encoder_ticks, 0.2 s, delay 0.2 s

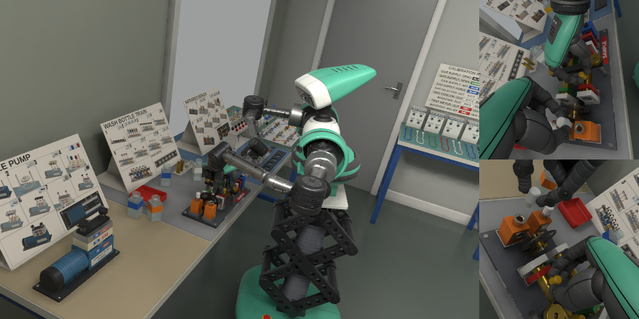R joints 99 5 -100 112 50 -84 98, 376 140 91, -1 0 -100, 97 25 -1, 8, tips 14 35 124, 24 58 125, 6 58 125, -10 43 56, -22 42 51. L joints 90 85 -81 119 116 -64 -49, 408 251 150, 1 0 -100, -25 97 0, 4, tips 15 -33 123, 16 -59 125, 7 -45 63, -10 -43 55, -22 -42 51. Torso joints 227. Base. Camera 255 1543 882, 5 -91 -42, -98 -14 17
3169,2107,914,3319,2616,1091,3158,8,14,35,124,24,58,125,6,58,125,-10,43,56,-22,42,51,3069,3020,1127,3397,3370,1319,1494,4,15,-33,123,16,-59,125,7,-45,63,-10,-43,55,-22,-42,51,227,0,0,2048

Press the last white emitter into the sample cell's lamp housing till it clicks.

3170,2108,916,3320,2617,1090,3157,14,14,33,124,24,62,125,6,62,125,-10,43,55,-21,42,51,3039,3025,1111,3400,3357,1353,1471,0,18,-47,119,18,-45,120,7,-45,63,-10,-44,55,-21,-41,51,227,0,0,2048
